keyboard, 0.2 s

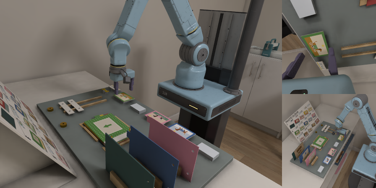R -80 343 772, 0 100 0, -75 0 -66, 70. Base. Camera 410, 3 41 91, 100 -6 0

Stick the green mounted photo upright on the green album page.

> d1 f16 w1
